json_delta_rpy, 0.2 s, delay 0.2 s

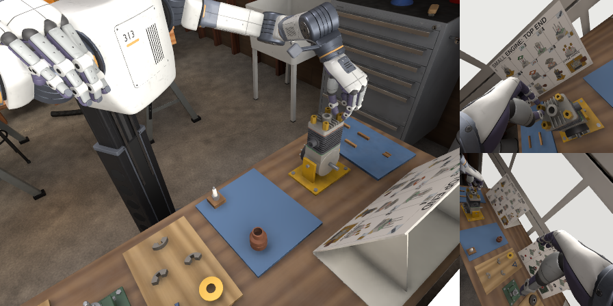R 292 -344 495, 0 0 -100, 100 0 0, 96, tips 15 -12 123, 21 106 124, 4 106 125, -13 107 122, -28 104 102. L 617 87 217, 0 0 -100, -89 46 0, 4, tips 15 -32 125, 16 -59 126, 6 -43 74, -10 -40 66, -22 -39 60. Base. Camera 659 -577 668, -37 65 -67, 91 41 -10

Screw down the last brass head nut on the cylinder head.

{"left": {"position": {"x": -0.7, "y": 0.0, "z": 0.0}, "rotation": {"roll": 0.1, "pitch": 0.0, "yaw": -15.6}, "grip": 0.01, "thumb": {"thumb_x": 1.7, "thumb_y": -16.2, "thumb_z": -8.0}, "index": {"index_x": 3.3, "index_y": 15.7, "index_z": -8.4}, "middle": {"middle_x": 0.0, "middle_y": 0.0, "middle_z": -1.6}, "ring": {"ring_x": 0.0, "ring_y": 0.0, "ring_z": -1.5}, "little": {"little_x": 0.4, "little_y": -0.5, "little_z": -1.0}}}
